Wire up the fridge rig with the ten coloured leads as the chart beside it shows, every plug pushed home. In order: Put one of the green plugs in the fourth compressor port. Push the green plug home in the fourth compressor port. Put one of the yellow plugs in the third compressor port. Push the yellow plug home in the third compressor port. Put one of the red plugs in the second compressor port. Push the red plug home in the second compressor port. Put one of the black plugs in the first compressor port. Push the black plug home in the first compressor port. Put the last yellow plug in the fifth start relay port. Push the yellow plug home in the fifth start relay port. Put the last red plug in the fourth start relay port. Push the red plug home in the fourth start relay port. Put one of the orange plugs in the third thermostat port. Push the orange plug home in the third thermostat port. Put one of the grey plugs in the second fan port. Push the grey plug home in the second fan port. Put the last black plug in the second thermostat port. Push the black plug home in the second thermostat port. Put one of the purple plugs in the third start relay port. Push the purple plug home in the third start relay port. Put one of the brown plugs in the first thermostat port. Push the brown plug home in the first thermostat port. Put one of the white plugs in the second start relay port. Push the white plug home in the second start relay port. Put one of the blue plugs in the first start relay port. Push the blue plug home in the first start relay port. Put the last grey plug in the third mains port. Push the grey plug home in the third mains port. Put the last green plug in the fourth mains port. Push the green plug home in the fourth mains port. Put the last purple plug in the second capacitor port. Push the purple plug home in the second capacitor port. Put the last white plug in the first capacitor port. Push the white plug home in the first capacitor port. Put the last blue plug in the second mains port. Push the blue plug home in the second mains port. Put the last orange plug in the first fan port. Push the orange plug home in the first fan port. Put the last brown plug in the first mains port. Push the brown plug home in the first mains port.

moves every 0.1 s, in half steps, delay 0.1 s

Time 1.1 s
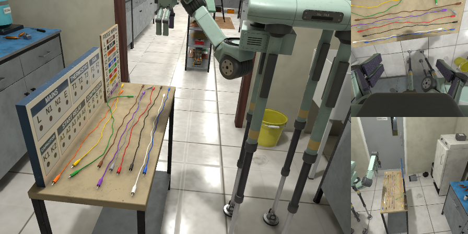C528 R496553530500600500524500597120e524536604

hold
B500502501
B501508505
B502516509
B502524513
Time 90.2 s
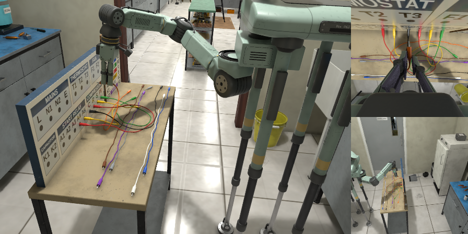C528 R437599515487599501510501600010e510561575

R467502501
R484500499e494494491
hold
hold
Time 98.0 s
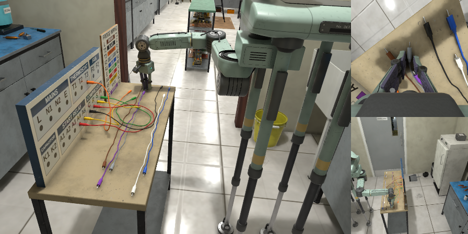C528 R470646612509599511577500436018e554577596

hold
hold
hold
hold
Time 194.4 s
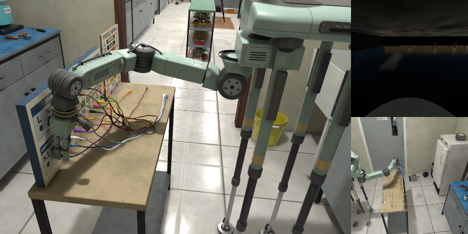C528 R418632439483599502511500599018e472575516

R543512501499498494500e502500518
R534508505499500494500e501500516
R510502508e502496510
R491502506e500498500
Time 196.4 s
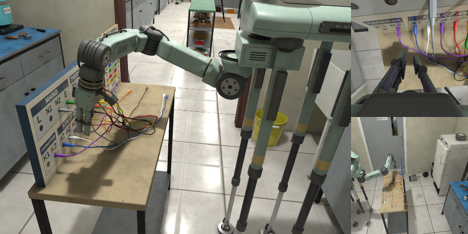C528 R436608446478597504522501598018e478561527

R544426591500528498500
R545444601499530496500
R543462613499532496500e556476590
R544476619499534496500
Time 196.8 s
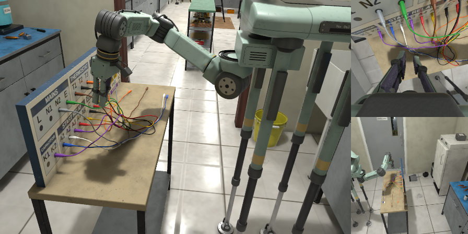C528 R447593466480598507542502591018e487553542

R542486620499534496500
R543494622500532498500
R543500622500532498500e576508588
R541500620499532496500e583508580
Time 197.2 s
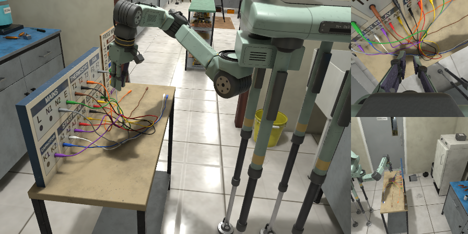C528 R457591492483598510562503578018e502552563

R541500624499534496500e588512577
R541500622499532496500e589518569
R541500622499532496500
R541500622500534498500
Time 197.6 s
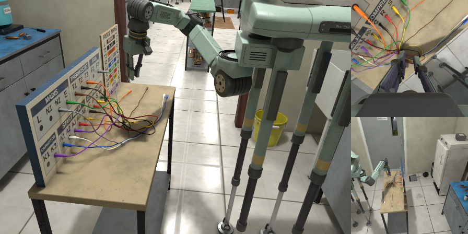C528 R466591518487598513579503561018e521554579

R542500620500532498500e604510543
R542502620499532496500e617492530
R541506620499532496500e608500524
R540512618500532498500e598514519
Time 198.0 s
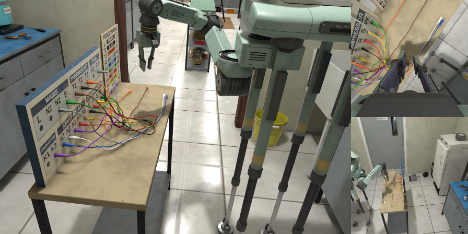C528 R476591544492599514592502539018e545557589

R539526614500532498500e600502507
R539540612500532498500e595506502
R538554606500532498500e577524506
R535570597500530498500
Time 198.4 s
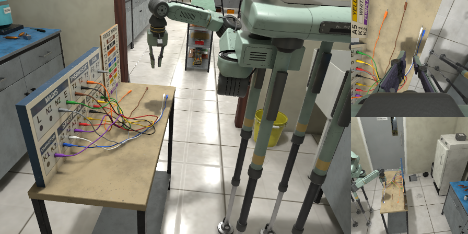C528 R485598569496599514599501516018e566559591

R530578580502526500500
R525584566502524500500
R519574551500520500500
R514562538500516500500e523530503
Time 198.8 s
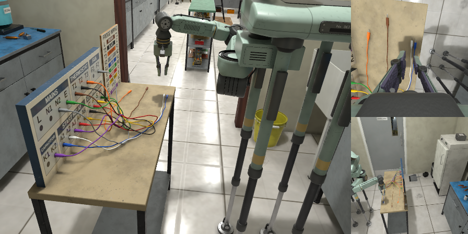C528 R492615585500599514600500497018e578569593

R509544525500510500500e515516501
R505526515500506500500
R502514508
hold
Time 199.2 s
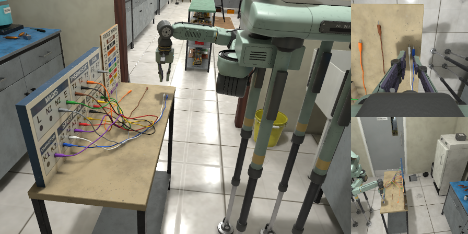C528 R494623590501599513599500490018e582574593

hold
hold
hold
R491514498499500496497
R484532493496500491500
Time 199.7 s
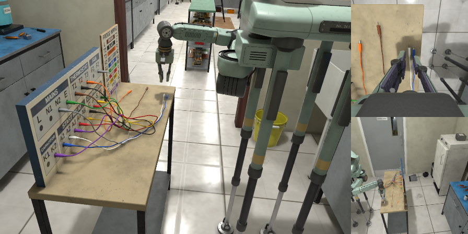C528 R493624590502599514599500490018e582574593

R482552492489498480500e447504510
R486562491483496471500e431482505
R494560493483498469500e435488504
R505554497486498474500e451496502
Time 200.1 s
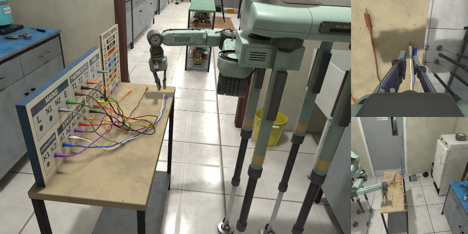C528 R490635588518598504598482492015e571574595

R510542498493498485500e475494499
R510530500e498492498
R506518499e504498499
R500512500e500500500
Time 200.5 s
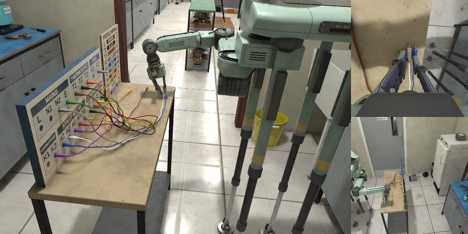C528 R492644588528596499596472494015e564573595

R494508501499500506500
R490504500500500510500
R490502500500500510500
R488504501501500512500
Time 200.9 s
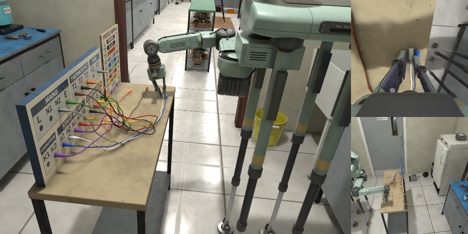C528 R491645588524597500597477494016e565573595

R494508501501500522500
R500510500501500531500e567534500
R500512500501500522500e553536501
hold
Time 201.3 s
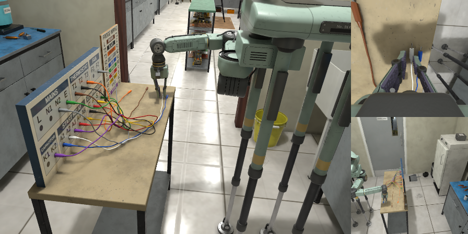C528 R490644588508600501599492494016e573576595

R496514501499500504500
hold
hold
hold
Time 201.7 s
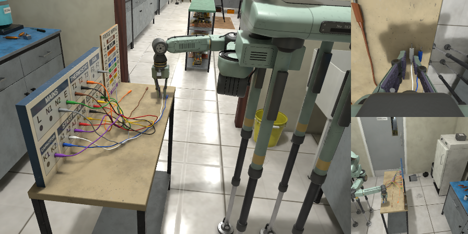C528 R490644588506600501600494494016e576578595

hold
hold
R496512501
R496510501
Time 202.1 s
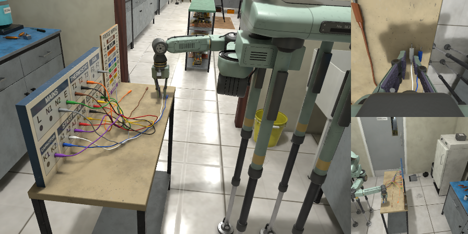C528 R490644588506600501600494493016e576578595

R496506499
R492506500
R488506501499500504500
R488508501
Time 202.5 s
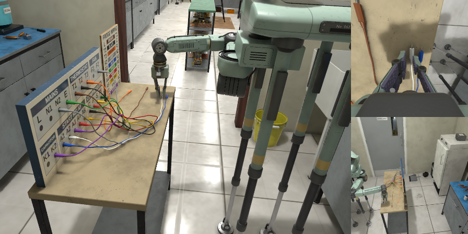C528 R489644588506600501600494494016e576578595

R490510500499500504500
R492514500499500506500
R496518499500500508500
R500518500499500506500
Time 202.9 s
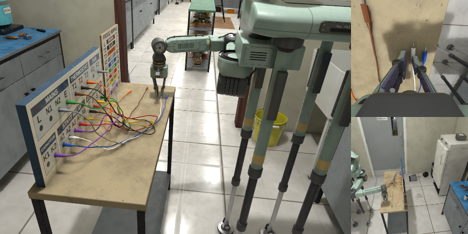C528 R488644588502600501600498494015e576579595

hold
hold
hold
hold
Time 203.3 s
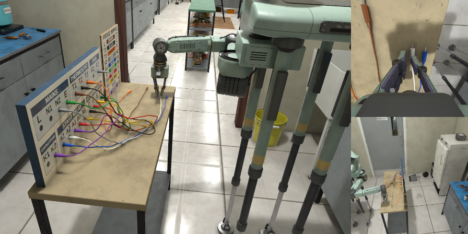C528 R488644588501600501600499494015e577580595

R498514498499500496500
R496510499498500492500
R492508500499500494500
R490508500
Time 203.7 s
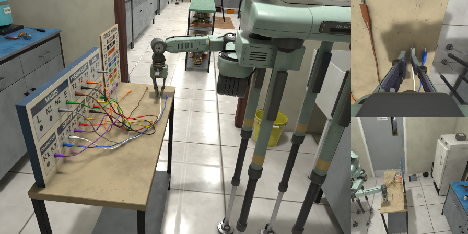C528 R487644588505600501600495494015e575579595

R490508500500500502500
R490510500499500504500
R492514500499500506500
R498518498500500508500
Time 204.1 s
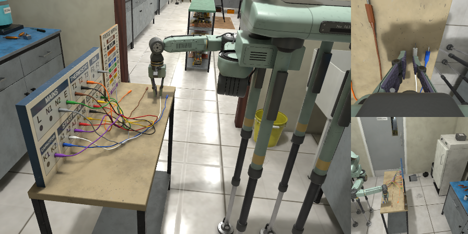C528 R485644589504600501600496494015e573579596

R500520500
R500520500499500504500
hold
R502516500
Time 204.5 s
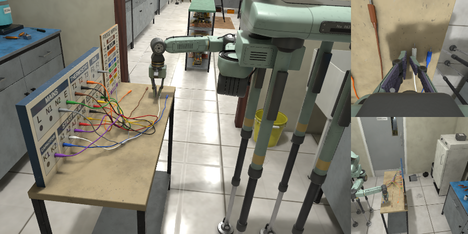C528 R485645589500600502600500494013e574580595

hold
R502496500
R502476500e503482497
R502452500502502500500e499466494
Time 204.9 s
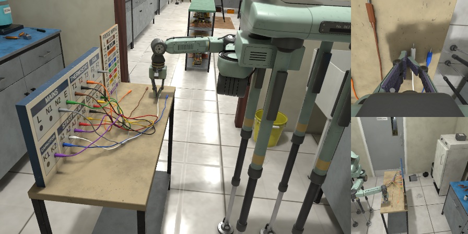C528 R485645589500600501600500494012e575581595

R502430502506502499503e498456492
R503426505512504499500e500452490
R508434510516506499500e504454489
R508448510516504499500e504460489
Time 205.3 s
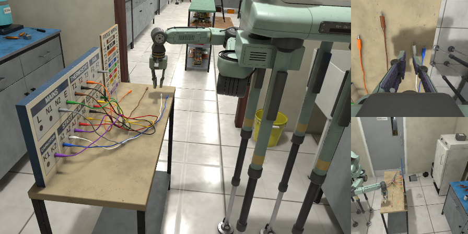C528 R486630589501600508600500491019e575572594

R508464508e504472491
R506480507504502499500e505486495
hold
R500500502
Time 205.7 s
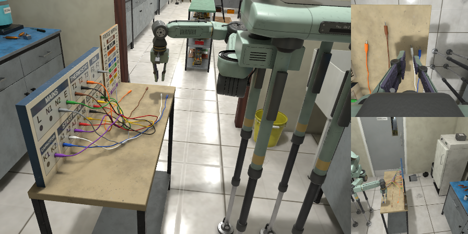C528 R487623591501599514599500489019e576566592

R500500500
hold
R503510495500498500496
R508528488500494500500
R511550483500488500500
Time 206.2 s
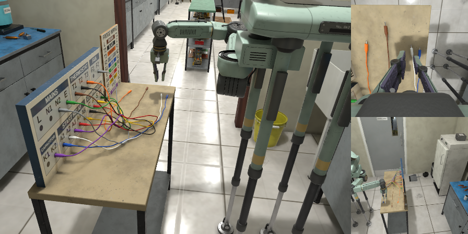C528 R488624591502599514599500490019e577566592

R511566483500482500500
R508570488500482500500e508532507
R503562493500488500500e503524505
R502548498500494500500
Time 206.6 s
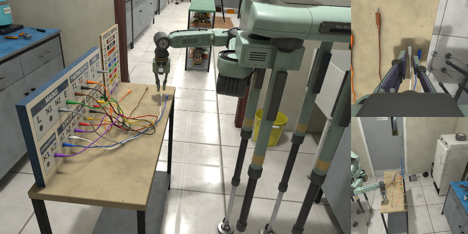C528 R490637587500599514600500501015e579573593

R502534500
R500522500
R500512500
R500506500
